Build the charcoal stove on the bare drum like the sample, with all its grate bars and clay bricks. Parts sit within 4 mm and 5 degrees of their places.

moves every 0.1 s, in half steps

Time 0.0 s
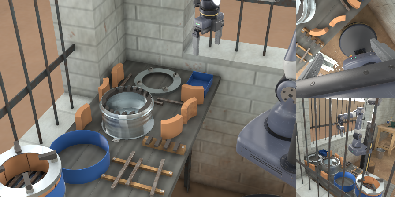C535 R545681592500600500575500567110e612604546

hold
B502500504
B507500516
R501500502 B514500531
B521500545
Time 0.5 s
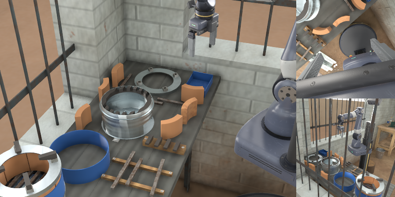C535 R538681590500600500570500571110e610604548

B526500557
R498500501 B529500565
B531501569
B532501571
B530501566
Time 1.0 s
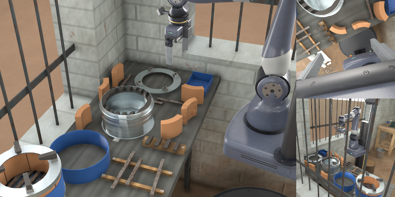C535 R515681577500600500550500587110e595604555

B526500559
B522500550
B516500536
B510500521
hold
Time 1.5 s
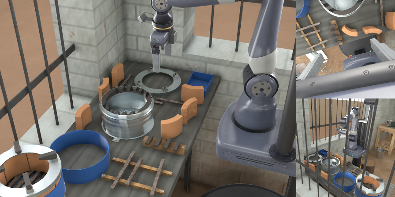C535 R503681568500600500537500593110e584604557

hold
hold
hold
hold
R493518483500514500460
